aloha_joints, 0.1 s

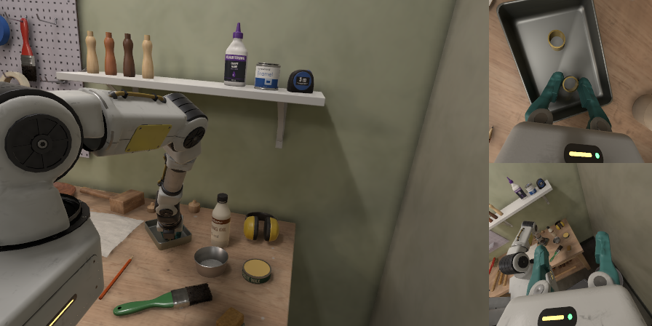R joints 73 85 138 120 137 -57 -4, 361 -57 648, 29 89 -34, 93 -34 -12, 72. L joints 65 88 -30 76 -45 -13 -91, 55 695 20, -12 50 -86, 98 22 -1, 21. Torso joints 893. Camera 338 -107 552, -8 95 -31, 99 11 8
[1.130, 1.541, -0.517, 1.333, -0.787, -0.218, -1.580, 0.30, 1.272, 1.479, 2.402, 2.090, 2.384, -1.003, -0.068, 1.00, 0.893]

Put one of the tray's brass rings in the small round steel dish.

[1.130, 1.520, -0.517, 1.353, -0.801, -0.225, -1.584, 0.15, 1.272, 1.479, 2.402, 2.090, 2.384, -1.004, -0.068, 1.00, 0.893]
